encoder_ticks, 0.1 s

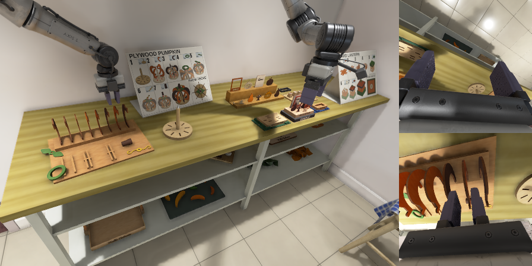R joints -46 53 -63 113 -29 -54 100, -149 -267 152, 0 0 -100, 16 99 0, 20. L joints 26 34 -53 109 40 -94 -119, 413 165 280, 5 -4 -100, 12 -99 4, 94. Torso joints 662. Base. Camera 612 -541 555, -57 58 -59, 67 74 7
1521,2648,1332,3336,1718,1436,3187,20,2342,2436,1450,3293,2504,983,695,94,662,0,0,2048

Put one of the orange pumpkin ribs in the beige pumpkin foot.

1524,2644,1333,3330,1721,1439,3185,20,2342,2436,1450,3293,2504,983,695,94,662,0,0,2048
